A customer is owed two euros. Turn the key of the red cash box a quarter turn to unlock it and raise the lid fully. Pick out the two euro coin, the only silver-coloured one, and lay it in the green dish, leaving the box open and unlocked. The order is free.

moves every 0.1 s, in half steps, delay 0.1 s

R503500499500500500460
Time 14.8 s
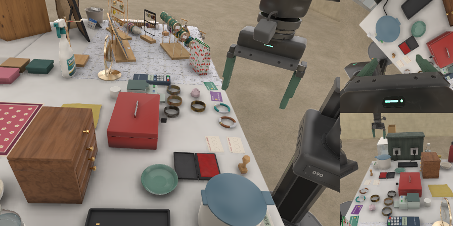C536 R549563355500600500412500548110e631463370

R499502506500502500460
R494508515500506500460
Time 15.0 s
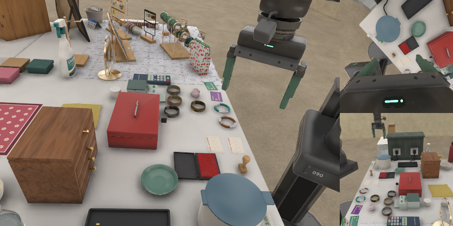C536 R549563355500600500413500548106e631463370

R484518532499514502460
R473528551498524503460
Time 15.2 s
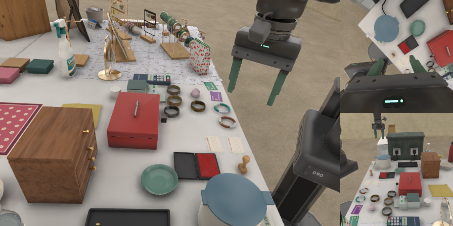C536 R548565357500600500414500551063e630463370

R461538572498532503469
R453546589498538503500
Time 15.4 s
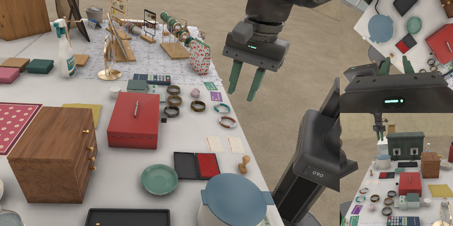C536 R545568364499600499420500560025e627463370

R449552596500542504500
R447552599500544504500
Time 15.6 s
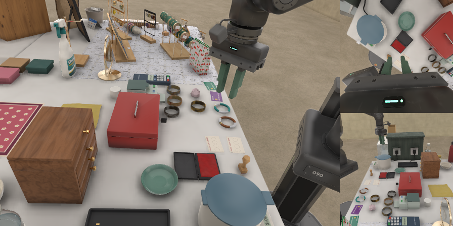C536 R540572371498600498427500568024e620465371

R447552599500544504500
R447554599500542504500
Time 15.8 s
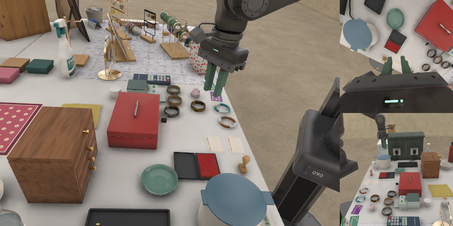C536 R533579385496600498443499582024e613467373

R448558597500542504500
R450564594499540506500
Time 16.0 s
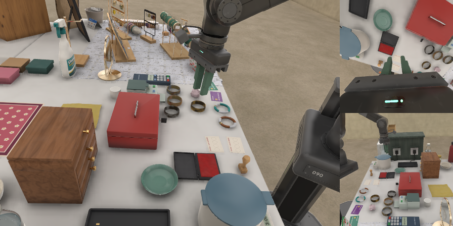C536 R527586395495600498456499590024e604470376

R454568587499536506500
R458572577500532504500
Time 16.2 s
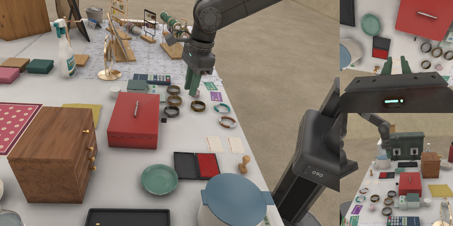C536 R522593405492600498470499595024e596474381

R462576570499528502500
R466580563499526502500
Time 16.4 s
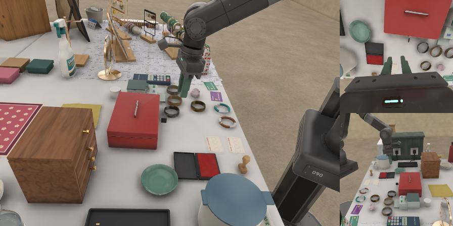C536 R517601414492600499481500598024e588479385

R471578555501522503500
R477572544501518503500
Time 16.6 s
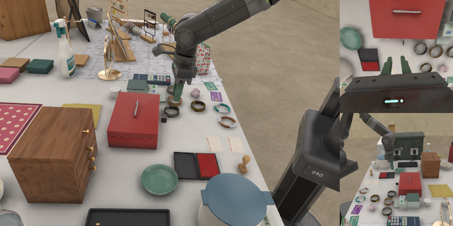C536 R514610420491600499490500600024e580485390

R484556532501512503500
R491538520501506503500
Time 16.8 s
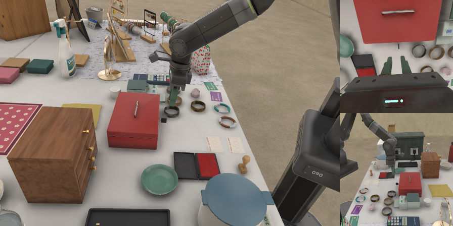C536 R511618425491600499496500600024e574491394

R497518510
R499506502500502500500
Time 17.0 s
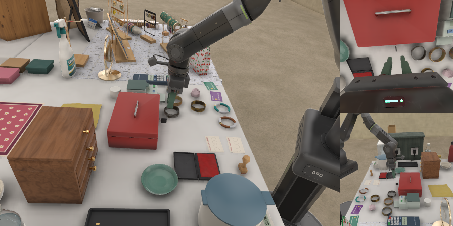C536 R510621427490599500498500600024e571494396

R501500498
hold
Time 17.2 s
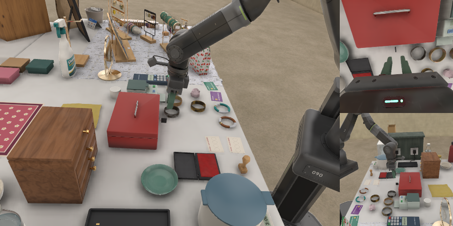C536 R510622427490599500499500600024e571495396

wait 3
R504496498
hold
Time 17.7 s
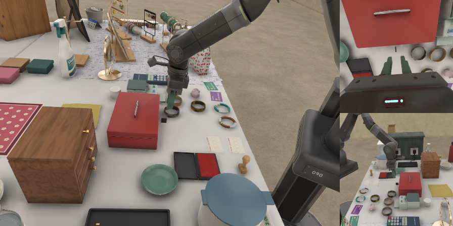C536 R510622427490599500499500600024e571495396

R501498498
hold
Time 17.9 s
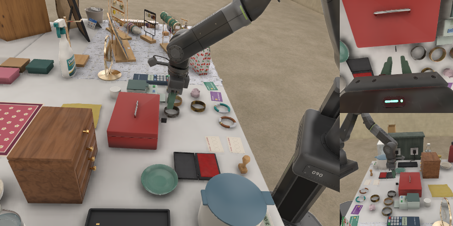C536 R510621427490599500499500600024e571494396

hold
R498510499
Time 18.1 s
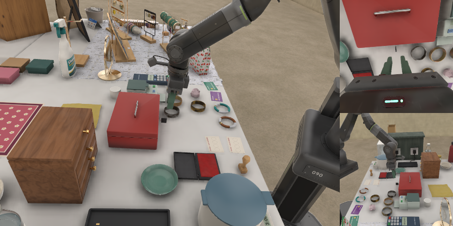C536 R510621427490599500499500600024e571495396

R496524500
R489546498
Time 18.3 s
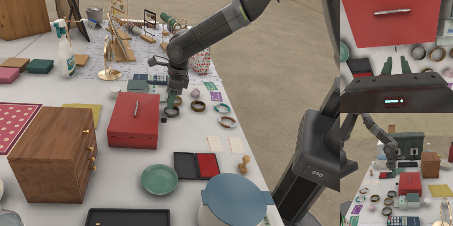C536 R510622427490599500499500600024e570495396

R485562498
R488566497
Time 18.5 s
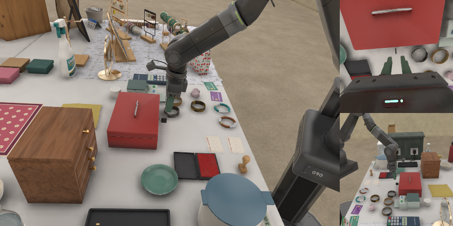C536 R509625427490600500499500600024e568498396

R492556498
R496540500501500503500
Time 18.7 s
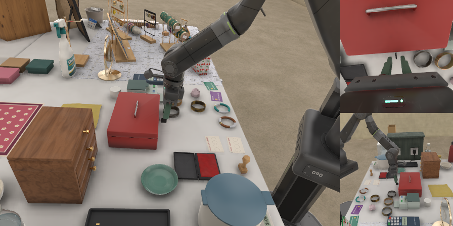C536 R507635427490600500499500600024e563504397

R498528499
R500514500
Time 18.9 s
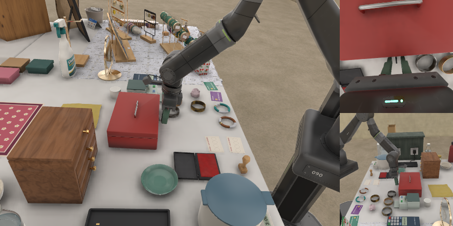C536 R506639427490599500499500600024e561507398

hold
hold
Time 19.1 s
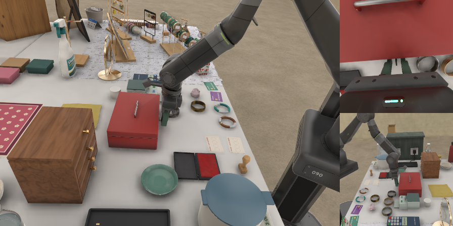C536 R506641427489599500499500600024e560508398

R503498499500500500476
hold
hold
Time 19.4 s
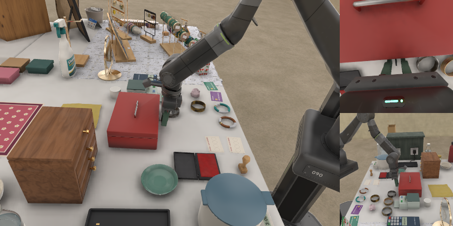C536 R506641427489599500499500600024e560508398

hold
hold
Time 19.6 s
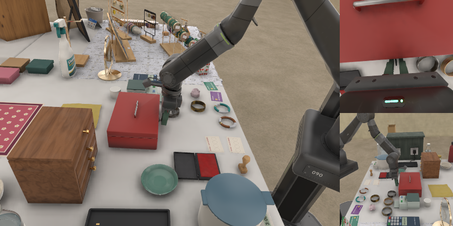C536 R506641427489599500499500600004e560508398

hold
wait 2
R502500501509500501500
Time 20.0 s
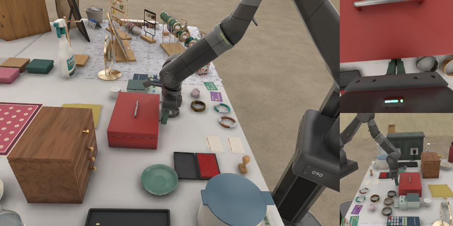C536 R506641427489599500499500600004e560508398

R502500501519500499500
R502500504531500499500
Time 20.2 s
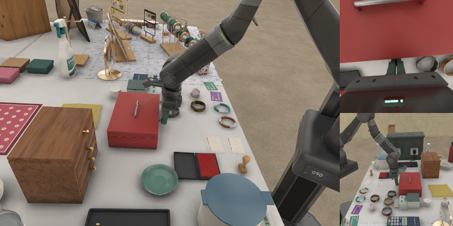C536 R506641427489599502499498600004e560508397

R502500504538500499500
R502500501539500500500
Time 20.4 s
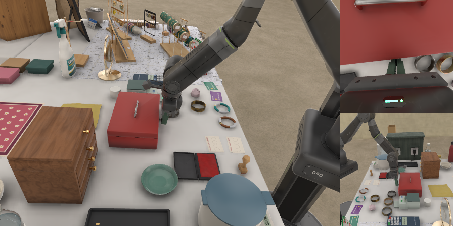C536 R506641427489599513499487599004e559508394

R502500501539500500500
R502500501539500500500
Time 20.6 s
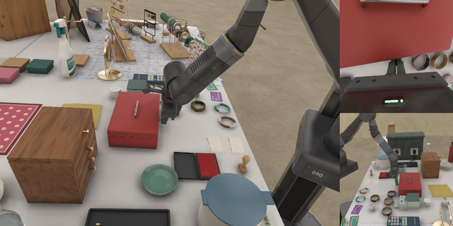C536 R506641428489596528499472596004e558508390

R502500501542500499500
R502500501547500499500
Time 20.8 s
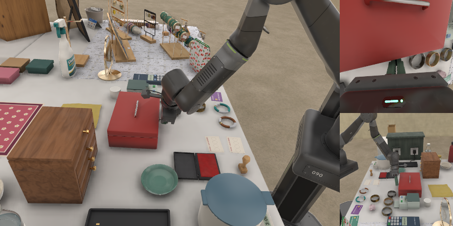C536 R506641428489590542499458591004e557510388

R502498501549500498500
R502498501539498500500
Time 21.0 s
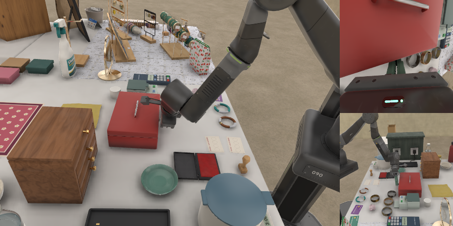C536 R506641429489584553500447585004e555513385

R502498501525498501530
R500500500512500500500
